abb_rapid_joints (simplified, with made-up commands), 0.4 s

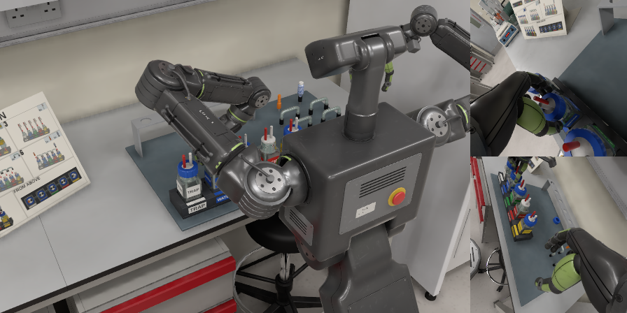R joints 137 92 -99 128 116 -83 -3, 310 -297 284, 1 0 -100, 70 72 1, 60, tips 14 9 124, 23 84 126, 7 85 125, -10 41 66, -21 39 60. L joints 119 21 -118 116 96 -100 160, 399 148 145, -1 1 -100, -28 -96 -1, 60, tips 15 -9 125, 24 -84 125, 6 -84 125, -10 -40 66, -22 -39 59. Torso joints 460. Base. Camera -669 663 1038, 70 -38 -60, -49 -87 -2
T_ROB_R: MoveAbsJ [137.4,91.9,-99.4,127.7,116.1,-82.8,-3.0], v10, fine, tool0;
T_ROB_R: g_MoveTo 60.1;
T_ROB_R: Set_thumb [14.4,9.3,124.1];
T_ROB_R: Set_index [23.5,84.1,125.6];
T_ROB_R: Set_middle [6.7,84.6,125.0];
T_ROB_R: Set_ring [-9.7,40.7,65.8];
T_ROB_R: Set_little [-21.3,38.8,59.8];
T_ROB_L: MoveAbsJ [118.9,20.7,-117.5,115.9,96.2,-100.2,159.9], v10, fine, tool0;
T_ROB_L: g_MoveTo 60.2;
T_ROB_L: Set_thumb [15.2,-9.1,124.7];
T_ROB_L: Set_index [24.1,-84.3,125.4];
T_ROB_L: Set_middle [5.9,-84.3,125.3];
T_ROB_L: Set_ring [-9.6,-39.8,65.5];
T_ROB_L: Set_little [-21.5,-39.2,59.5];
Set_torso [460.2];
Set_base [0.0,0.0,0.0];

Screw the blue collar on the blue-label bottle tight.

T_ROB_R: MoveAbsJ [137.4,92.0,-99.5,127.6,116.1,-82.8,-3.0], v10, fine, tool0;
T_ROB_R: g_MoveTo 60.0;
T_ROB_R: Set_thumb [14.5,9.3,124.1];
T_ROB_R: Set_index [23.4,83.9,125.6];
T_ROB_R: Set_ring [-9.7,40.8,65.1];
T_ROB_R: Set_little [-20.6,38.9,59.1];
T_ROB_L: MoveAbsJ [118.9,20.6,-117.5,115.8,96.2,-100.3,159.7], v10, fine, tool0;
T_ROB_L: g_MoveTo 33.9;
T_ROB_L: Set_thumb [15.2,-19.4,123.9];
T_ROB_L: Set_index [24.2,-74.3,125.6];
T_ROB_L: Set_middle [5.9,-75.4,124.8];
T_ROB_L: Set_ring [-9.7,-39.9,65.7];
T_ROB_L: Set_little [-20.6,-39.0,58.7];
